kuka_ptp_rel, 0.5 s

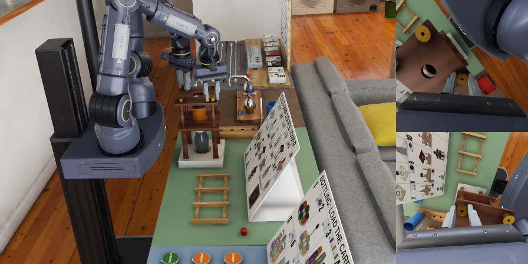R joints -75 43 -48 102 16 59 97, 366 30 283, 0 1 -100, -96 -28 0, 27. L joints -14 -1 13 135 -21 58 -94, 255 150 282, 0 0 -100, -72 69 0, 28. Torso joints 586. Base. Camera 474 -1479 933, -10 88 -46, 99 7 -7

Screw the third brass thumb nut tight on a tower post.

R: PTP_REL {A1 -2.70, A2 2.29, A3 -4.53, A4 -0.08, A5 3.99, A6 1.27, A7 15.77}
R: GRIP(19.1)
L: PTP_REL {A1 -0.28, A2 -0.02, A3 -0.18, A4 -0.03, A5 0.11, A6 0.11, A7 -18.82}
L: GRIP(18.8)
